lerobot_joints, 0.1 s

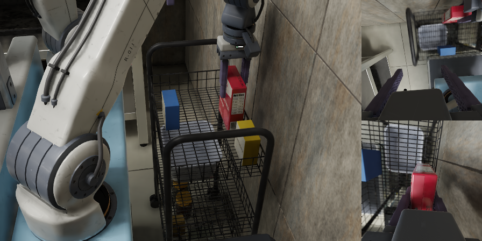R joints -45 38 89 0 53 -45, 621 158 600, 0 0 -100, 100 0 0, 35. L joints 31 -13 120 0 73 -31, 492 314 788, 0 0 -100, 0 -100 0, 80. Torso joints 353. Camera 384 -595 1129, 12 78 -62, 99 -15 0
{"right_j1.pos": -45.1, "right_j2.pos": 37.9, "right_j3.pos": 89.2, "right_j4.pos": 0.2, "right_j5.pos": 53.0, "right_j6.pos": -45.2, "right_grip.pos": 43, "left_j1.pos": 31.4, "left_j2.pos": -13.3, "left_j3.pos": 120.1, "left_j4.pos": 0.0, "left_j5.pos": 73.2, "left_j6.pos": -31.4, "left_grip.pos": 100, "t1.pos": 353.4}

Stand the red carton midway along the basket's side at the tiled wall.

{"right_j1.pos": -44.4, "right_j2.pos": 39.8, "right_j3.pos": 87.8, "right_j4.pos": 0.6, "right_j5.pos": 52.7, "right_j6.pos": -46.0, "right_grip.pos": 37, "left_j1.pos": 31.4, "left_j2.pos": -13.3, "left_j3.pos": 120.1, "left_j4.pos": 0.0, "left_j5.pos": 73.2, "left_j6.pos": -31.4, "left_grip.pos": 100, "t1.pos": 353.4}
